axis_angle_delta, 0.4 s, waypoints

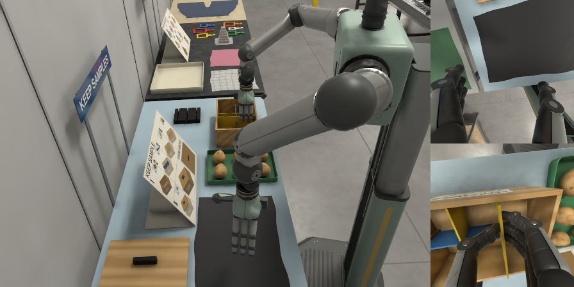R 480 -328 102, 0 13 -99, -20 97 13, 0, tips 0 -10 144, 23 5 146, 0 6 146, -23 6 146. L 348 439 230, 0 0 -100, 0 -100 0, 126, tips 0 76 145, 23 -74 147, 0 -74 147, -23 -74 147. Base. Camera 241 1103 1052, 22 -77 -60, -97 -23 -5

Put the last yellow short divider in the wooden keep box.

right position: 0.1 0.0 -1.7; rotation: 0.20 -0.15 0.97 0.6; thumb: 0.0 2.6 -1.6; index: 0.0 -1.7 -0.8; middle: 0.0 -1.5 -0.7; ring: 0.0 -1.5 -0.8
left position: 0.0 -0.1 0.0
base: 0.0 0.0 0.0
